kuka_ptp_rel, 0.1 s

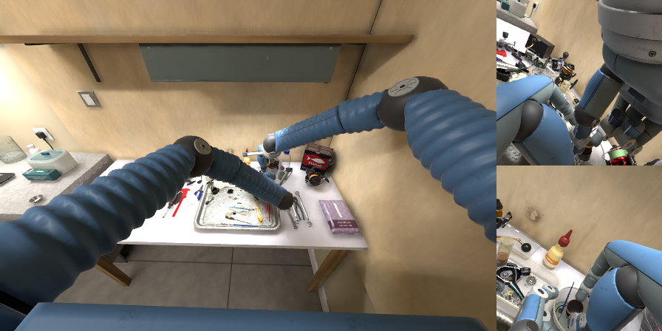R joints 102 9 44 75 62 41 -88, 863 -69 68, 7 -4 -100, 100 0 7, 13, tips 26 48 198, 28 102 200, 12 72 101, -18 69 90. L joints 85 -14 43 67 39 84 28, 839 -60 59, 86 -23 -46, -26 -97 0, 56, tips 27 -19 198, 27 -131 200, 11 -71 107, -18 -67 95. Torso joints 271. Camera 110 1 696, 78 2 -63, 3 -100 0

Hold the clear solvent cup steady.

R: PTP_REL {A1 -0.19, A2 -0.04, A3 -0.08, A4 0.00, A5 -0.32, A6 -0.04, A7 0.32}
R: GRIP(0.0)
L: GRIP(41.0)
